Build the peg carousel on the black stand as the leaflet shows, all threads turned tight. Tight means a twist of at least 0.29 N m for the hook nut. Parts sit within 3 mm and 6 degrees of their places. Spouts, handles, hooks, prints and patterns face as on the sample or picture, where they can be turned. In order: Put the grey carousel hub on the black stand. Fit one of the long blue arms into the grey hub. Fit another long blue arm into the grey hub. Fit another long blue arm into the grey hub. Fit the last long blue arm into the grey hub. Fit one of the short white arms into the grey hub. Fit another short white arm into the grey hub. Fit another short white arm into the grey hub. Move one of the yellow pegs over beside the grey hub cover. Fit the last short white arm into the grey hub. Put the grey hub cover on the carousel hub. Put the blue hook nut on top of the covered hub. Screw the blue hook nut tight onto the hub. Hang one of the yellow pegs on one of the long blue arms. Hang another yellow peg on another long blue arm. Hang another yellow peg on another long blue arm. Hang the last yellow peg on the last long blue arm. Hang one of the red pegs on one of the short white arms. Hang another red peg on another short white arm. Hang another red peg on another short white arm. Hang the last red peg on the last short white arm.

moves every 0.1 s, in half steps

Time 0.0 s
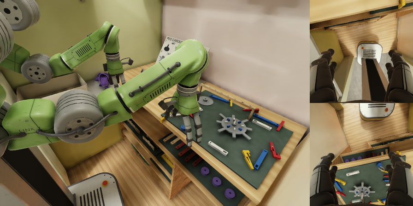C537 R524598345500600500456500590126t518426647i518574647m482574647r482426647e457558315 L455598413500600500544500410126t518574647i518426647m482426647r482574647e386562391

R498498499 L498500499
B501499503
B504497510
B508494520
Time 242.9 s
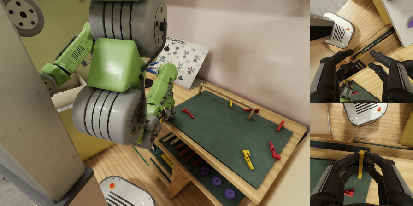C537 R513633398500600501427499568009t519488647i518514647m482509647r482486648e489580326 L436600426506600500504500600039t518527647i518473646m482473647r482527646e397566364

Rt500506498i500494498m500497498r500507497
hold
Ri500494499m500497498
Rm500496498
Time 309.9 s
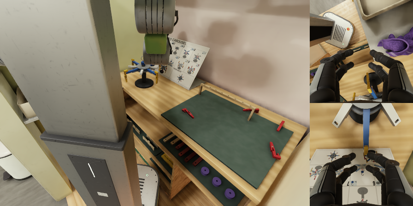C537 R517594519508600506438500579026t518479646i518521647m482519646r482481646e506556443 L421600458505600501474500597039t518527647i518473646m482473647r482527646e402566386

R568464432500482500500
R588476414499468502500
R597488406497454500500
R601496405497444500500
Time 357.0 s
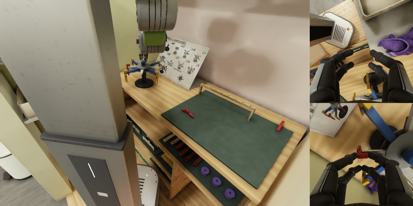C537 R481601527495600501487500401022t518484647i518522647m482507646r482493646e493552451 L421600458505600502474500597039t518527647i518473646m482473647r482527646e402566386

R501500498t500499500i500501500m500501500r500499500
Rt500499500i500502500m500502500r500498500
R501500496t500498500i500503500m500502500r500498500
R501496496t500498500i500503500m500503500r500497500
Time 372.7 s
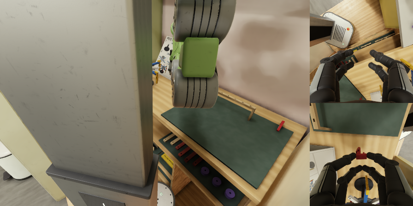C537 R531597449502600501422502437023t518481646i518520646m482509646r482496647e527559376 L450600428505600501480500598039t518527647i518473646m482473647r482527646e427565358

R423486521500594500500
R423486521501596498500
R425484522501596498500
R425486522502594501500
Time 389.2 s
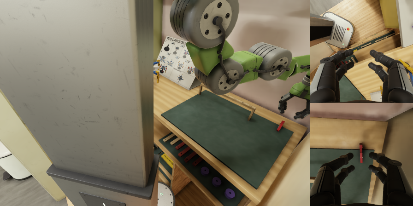C537 R661614385500600500567500426037t518474647i518526647m482526647r482474647e587544363 L450600428505600501479500598039t518527647i518473646m482473647r482527646e427566358

hold
hold
hold
hold
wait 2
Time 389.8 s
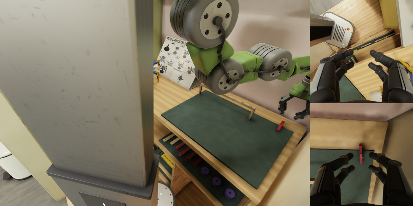C537 R661615385500600500567500426037t518474647i518526647m482526647r482474647e587544363 L450600428505600501479500598039t518527647i518473646m482473647r482527646e427566358

Re496534499
R494496501
R493498500
hold
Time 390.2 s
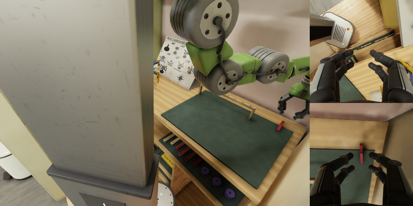C537 R660615385500600500567500426037t518474647i518526647m482526647r482474647e586547363 L450600428505600501479500598039t518527647i518473646m482473647r482527646e427566358

hold
hold
R502506501498500503500t500505500i500494500m500495500r500506500
R506512505495500506500
R504510505495500504500t500505500i500494500m500495500
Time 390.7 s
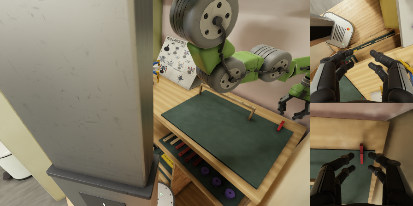C537 R661616386497600498567500426030t518477647i518523647m482523647r482477647e589545364 L450600428505600501479500598039t518527647i518473646m482473647r482527646e427566358

R500510503t500505500i500495500m500495500r500504500
R498524499500500500500t500503499i500495499m500496499r500504499
R497538498t500502500i500498500m500498500r500502500
R497548498t500501500m500498500
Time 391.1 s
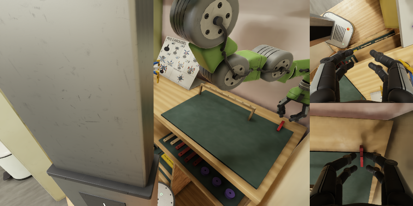C537 R661622386496600497567500426020t518481646i518518647m482519646r482482647e591547365 L450600428505600501479500598039t518527647i518473646m482473647r482527646e427566358

R498548499
R498540499m500499500
R498530499
R498518499e502516501
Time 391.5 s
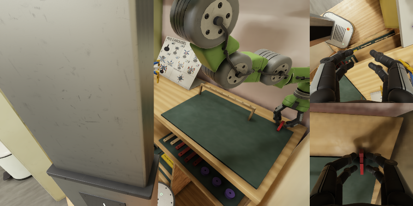C537 R661631386496600497567500426020t518482647i518518647m482518647r482482647e592550366 L450600428505600501479500598039t518527647i518473646m482473647r482527646e427566358

R497512498e500514500
Re502506501
hold
hold
Rt500503500i500496500m500497500r500504500
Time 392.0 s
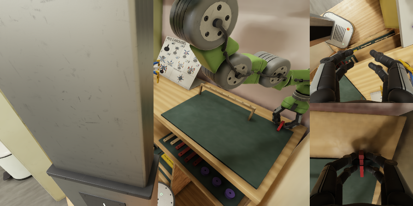C537 R661633386496600497567500426020t518482647i518518647m482518647r482482647e592552366 L450600428505600501479500598039t518527647i518473646m482473647r482527646e427566358

Rt500505500i500494500m500495500r500506500
Rt500505500
Rt500505500i500494500m500495500r500506500
Rt500505500i500494500m500495500r500506500
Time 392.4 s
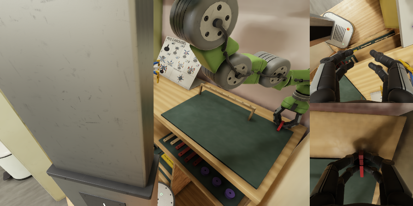C537 R661633386496600497567500426009t518487647i518513647m482513647r482488647e592552366 L450600428505600501479500598039t518527647i518473646m482473647r482527646e427566358

Rt500501500i500499500m500495500r500506500
Rt500501499i500497498m500499499r500502499
Rt500503498i500494497m500496498r500504497
Rm500497498
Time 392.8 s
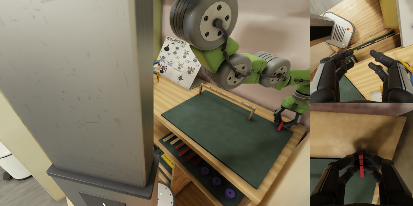C537 R661633386496600497567500426008t518488646i518512647m482512647r482489647e592552366 L450600428505600501479500598039t518527647i518473646m482473647r482527646e427566358

R498498499r500504498
hold
hold
R497484498
R497468498
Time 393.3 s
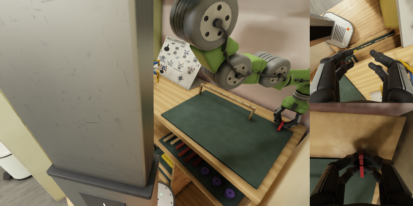C537 R661632386497600497567500426008t518488646i518512647m482512646r482489646e592551365 L450600428505600501479500598039t518527647i518473646m482473647r482527646e427566358

R494448501
R489434505500502500500
R475430514500510500500
R458430524499520502500
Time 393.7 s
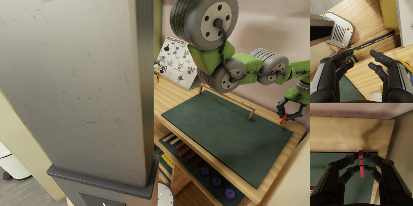C537 R659620387497600497565500424008t518488646i518512647m482512646r482489646e588549365 L450600428505600501479500598039t518527647i518473646m482473647r482527646e427566358

R440436535499542502500
R427444543500564500500
R417456549500578500500
R413464551502586501500
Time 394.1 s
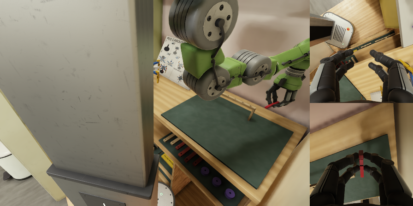C537 R644607397497600499527500404008t518488646i518512647m482512646r482489646e576551367 L450600428505600501479500598039t518527647i518473646m482473647r482527646e427566358

R409478553502590501500
R408488554499592502500
R408496554499592502500
R407500556500590500500
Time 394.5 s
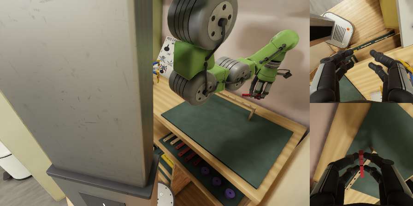C537 R625604408498600501460500408008t518488646i518512647m482512646r482489646e563558368 L450600428505600501479500598039t518527647i518473646m482473647r482527646e427566358

R407502553500590500500
R405502552499590502500
R405502552500590503500
R407500553500590500500e458512507
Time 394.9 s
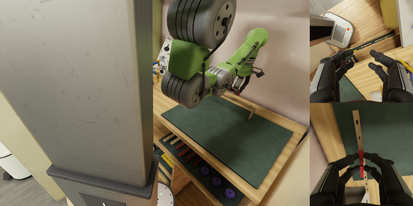C537 R605604420500600502411501454008t518488646i518512647m482512646r482489646e552565369 L450600428505600501479500598039t518527647i518473646m482473647r482527646e427566358

R408498552499590502500e461498506
R406496550499590502500e467496508
R406496548499590502500e467494508
R407498546500590503500
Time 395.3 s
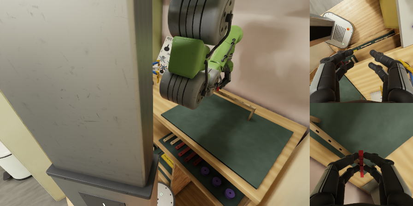C537 R585604432501600500402501520008t518488646i518512647m482512646r482489646e543564370 L450600428505600501480500598039t518527647i518473646m482473647r482527646e427565358

R413506538502588501500
R423516528500580503500
R438528514500562503500
R450540501499544502500
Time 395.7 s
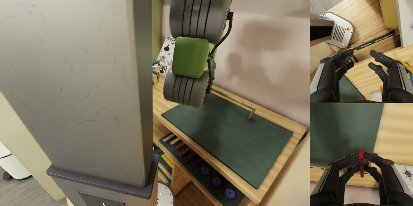C537 R568607438501600500429500571008t518488646i518512647m482512646r482489646e538570372 L450600428505600501480500598039t518527647i518473646m482473647r482527646e427565358

R467548491500524500500
R482548487502508501500
R501538491
R516526502
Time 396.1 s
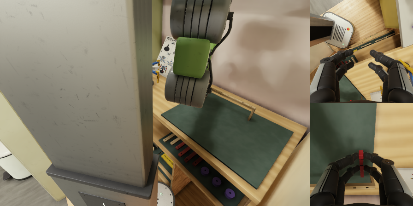C537 R564617437500600500437500578008t518488646i518512647m482512646r482489646e536578369 L450600428505600501479500598039t518527647i518473646m482473647r482527646e427565358

R531512518
R539500528
R534478528
R527458520
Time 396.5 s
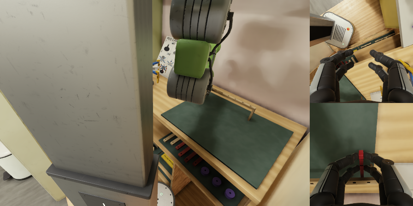C537 R571618442500600500437500578008t518488646i518512647m482512646r482489646e540576375 L450600428505600501479500598039t518527647i518473646m482473647r482527646e427566358

R521448515
R521448515i500495499m500496499r500503500
R526456519m500499500r500502500
R532462524
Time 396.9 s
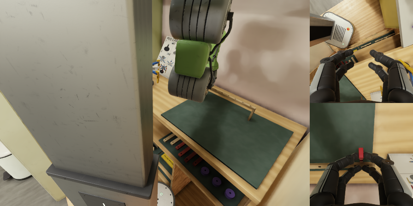C537 R577607446500600500437500578008t518488646i518512647m482509645r482492646e544569381 L450600428505600501479500598039t518527647i518473646m482473647r482527646e427565358

R533474526
R531486525
R524492518
R515494511
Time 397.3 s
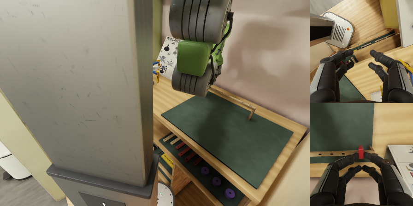C537 R583604452500600500437500578008t518488646i518512648m482509646r482493646e549565387 L450600428505600501479500598039t518527647i518473646m482473647r482527646e427566358

R505496504
hold
R500498497
hold
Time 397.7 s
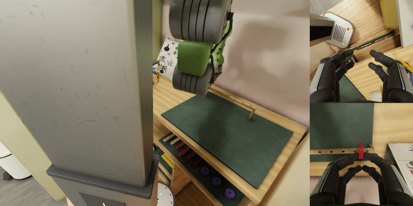C537 R584603452500600500437500578008t518488646i518512648m482509646r482493646e549565388 L450600428505600501479500598039t518527647i518473646m482473647r482527646e427565358

hold
hold
hold
hold
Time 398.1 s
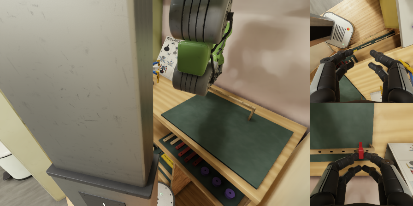C537 R585603452500600500437500578008t518488646i518512648m482509646r482493646e549565388 L450600428505600501479500598039t518527647i518473646m482473647r482527646e427565358

hold
R500500497
hold
hold
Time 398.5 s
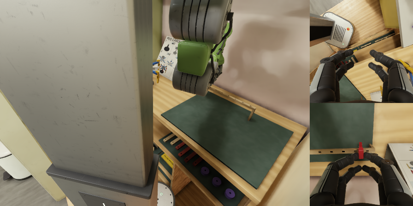C537 R585604452500600500437500578008t518488646i518512648m482509646r482493646e549565388 L450600428505600501479500598039t518527647i518473646m482473647r482527646e427565358

R498498499
R495498496
R482498487
R465496480
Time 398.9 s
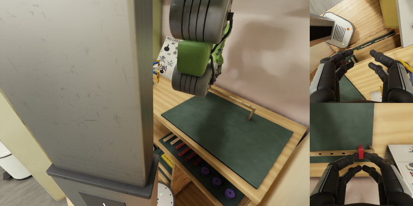C537 R582604451500600500437500578008t518488646i518512648m482509646r482493646e548565387 L450600428505600501479500598039t518527647i518473646m482473647r482527646e427565358

R441492486
R420486501500504500500
R406478530500514500500
R400474559501524498500
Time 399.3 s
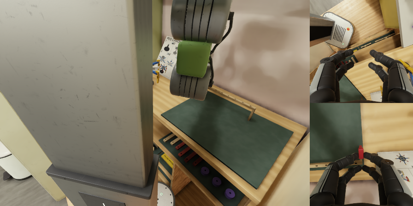C537 R564600454501600501443500582008t518488646i518512648m482509646r482493646e541566385 L450600427505600501479500598039t518527647i518473646m482473647r482527646e427565358

R400472576502534497500
R403470583502542497500
R403470585502548497500
R406472585504550495500
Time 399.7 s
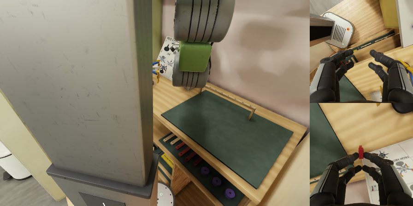C537 R543594473505600500473501596008t518488646i518512648m482509646r482493646e533561399 L450600428505600501479500598039t518527647i518473646m482473647r482527646e427565358

R406476585504548495500
R405482582502544497500
R415494572502536497500
R429508557502524497500
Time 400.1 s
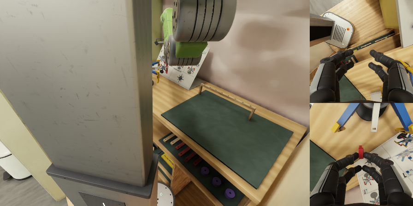C537 R524593490509600498502502600008t518488646i518512648m482509646r482493646e523554416 L450600428505600501479500598039t518527647i518473646m482473647r482527646e427565357

R448518537503512500500
R467520518
R484518505
R492514501
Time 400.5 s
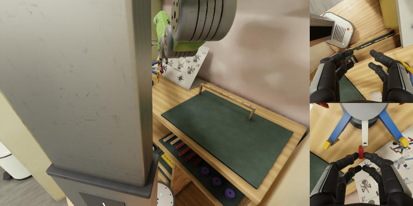C537 R517597494509600499506501600008t518488646i518512648m482509646r482493646e519549420 L450600428506600501479500598039t518527647i518473646m482473647r482527646e427565357

R498508499502500501500
R501502498
hold
hold
hold
